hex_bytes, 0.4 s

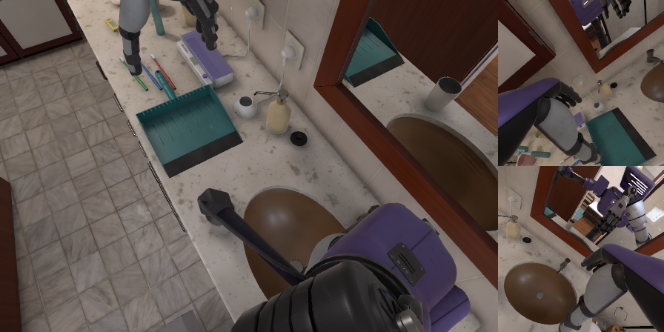R 165 493 85, 0 100 0, 86 0 52, 168, tips 26 -18 216, 37 182 218, 7 183 219, -22 184 213, -49 181 180. L -152 491 553, 0 100 -1, -85 -1 -52, 156, tips 27 9 217, 37 -172 220, 7 -174 219, -22 -175 213, -49 -175 183. Camera 780, 3 88 47, 100 -4 0

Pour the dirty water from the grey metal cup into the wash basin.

74D840808800800800000800800800800800800800800800800800800800800800ABC85A9ED7B69BA8C24E18037148067FE8BD7FE8018CB7FF8018CF7FF80E8C5851
